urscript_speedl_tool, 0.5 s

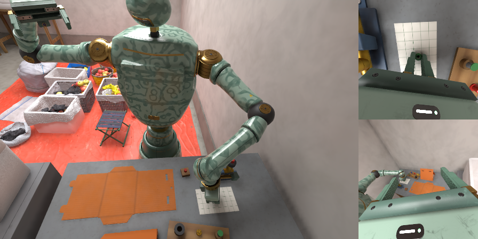R -377 157 538, 55 29 -79, -83 5 -56, 110. L 195 691 295, 34 94 -5, -17 1 -98, 16. Base. Camera 709, 4 67 74, 100 -6 0

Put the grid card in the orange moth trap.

speedl(in_tool([-0.084, 0.038, 0.074, 0.13, -0.24, -0.19]), a=5) # right
rq_move(112) # right
speedl(in_tool([-0.001, 0.003, -0.087, -0.07, 0.00, 0.19]), a=5) # left
rq_move(255) # left
set_base([0.000, 0.000, 0.000])
